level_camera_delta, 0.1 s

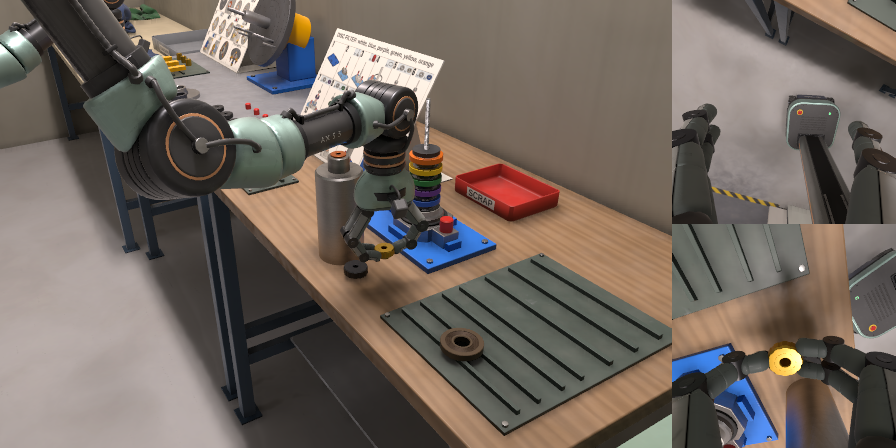R 61 488 790, 1 100 0, -96 1 -27, 22, tips 0 -20 128, 12 18 130, -12 19 130. L -446 370 1195, 0 100 0, 76 0 -64, 126, tips 0 75 145, 12 -74 147, -12 -74 147. Base. Camera 550, -1 48 88, 100 3 0

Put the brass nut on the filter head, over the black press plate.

R505453512502497497485t500513493i500489495m500488494 L500500500500500500500
